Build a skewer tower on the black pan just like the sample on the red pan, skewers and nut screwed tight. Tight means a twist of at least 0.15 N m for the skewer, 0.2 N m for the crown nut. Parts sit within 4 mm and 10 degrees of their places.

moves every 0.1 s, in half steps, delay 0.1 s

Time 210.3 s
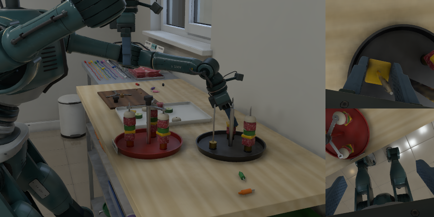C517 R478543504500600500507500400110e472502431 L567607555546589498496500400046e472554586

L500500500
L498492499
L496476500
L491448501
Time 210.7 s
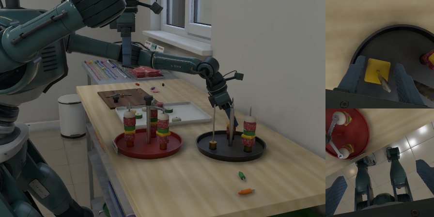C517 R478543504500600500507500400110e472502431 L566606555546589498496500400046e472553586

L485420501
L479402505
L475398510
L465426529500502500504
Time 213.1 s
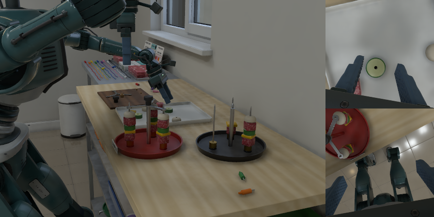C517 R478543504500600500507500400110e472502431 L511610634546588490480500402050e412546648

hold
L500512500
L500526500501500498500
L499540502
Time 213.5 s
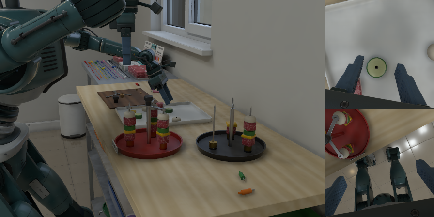C517 R478543504500600500507500400110e472502431 L511612634546588491480500402050e412546648

L499544502
L498538499
L500526500
L500512500
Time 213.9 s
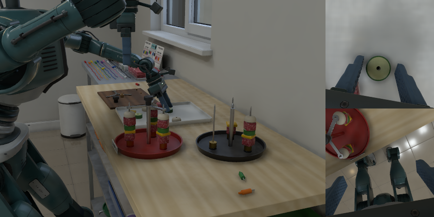C517 R478543504500600500507500400110e472502431 L511620634546588491480500402050e413549648

L500504500
hold
L500500500500500500483
hold
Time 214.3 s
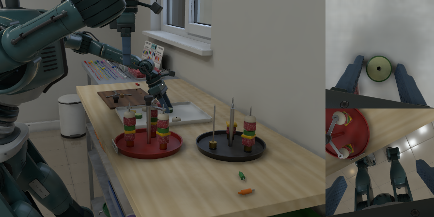C517 R478543504500600500507500400110e472502431 L511621634546588491480500402050e414550647

hold
hold
hold
hold
L500484500
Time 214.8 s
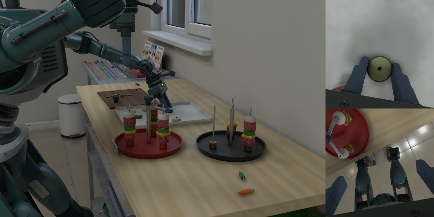C517 R478543504500600500507500400110e472502431 L511621634546588491480500402036e414550647

L500468500
L503450497
L509442487
L526442465e520490497
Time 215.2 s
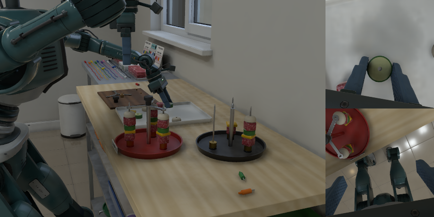C517 R478543504500600500507500400110e472502431 L511613634547588491480500402036e413548648

L542452441
L550458427
L553460424
L554460422500498500500
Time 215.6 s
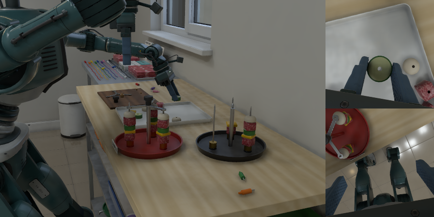C517 R478543504500600500507500400110e472502431 L520603621546588491480500402036e420548646

L554460420
L554460422
L556460423
L554460422
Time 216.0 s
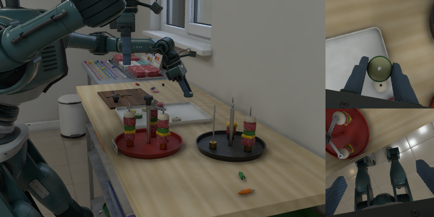C517 R478543504500600500507500400110e472502431 L531594604546588491481500402036e435550639

L554460422e570490452
L554462422501498498500e570484448
L554462420
L554464420
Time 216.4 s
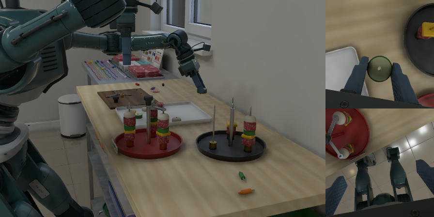C517 R478543504500600500507500400110e472502431 L543586587546588491482500402036e450548629

L556468421
L554476420
L550482425
L539488444
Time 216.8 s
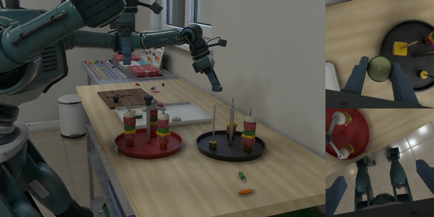C517 R478543504500600500507500400110e472502431 L556579568546588491482500402036e466544609

L525494463
L513498484
L504498495
hold
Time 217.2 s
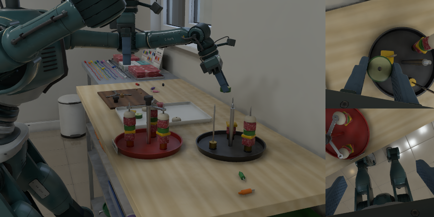C517 R478543504500600500507500400110e472502431 L559579563546588492482500402036e469543604

hold
L508502490
L516502476
L523502464498500499500
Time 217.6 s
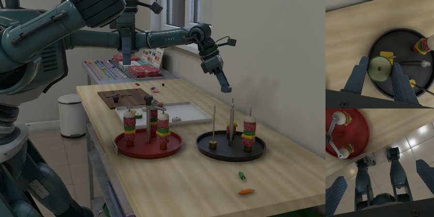C517 R478543504500600500507500400110e472502431 L560579562547588491482500402036e469543603

L525502463
L519508473
L509514487
L503522497
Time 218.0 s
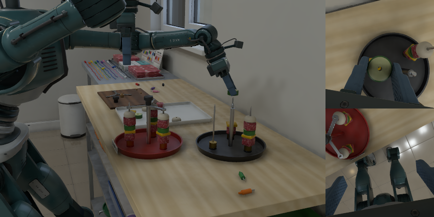C517 R478543504500600500507500400110e472502431 L565580555547588491482499402036e473542594

L500524500
L500534500
L500546500
L500560500
